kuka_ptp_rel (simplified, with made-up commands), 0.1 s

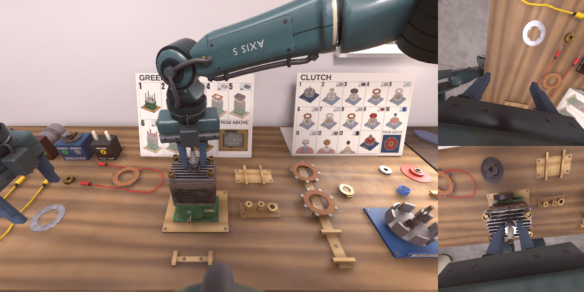R joints 122 0 -116 86 -55 71 66, 425 55 204, 1 0 -100, 10 -99 0, 28. L joints 120 83 -112 123 -83 95 -51, 346 361 185, 0 0 -100, 100 -1 0, 84. Torso joints 369. Base. Head 0 40. Camera 114 0 506, 77 0 -64, 0 -100 0

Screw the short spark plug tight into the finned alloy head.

R: PTP_REL {A1 -1.33, A2 0.61, A3 1.71, A4 -0.02, A5 -1.87, A6 1.43, A7 -11.97}
L: PTP_REL {A1 -0.01, A2 -0.05, A3 -0.01, A4 -0.02, A5 0.01, A6 -0.02, A7 0.03}
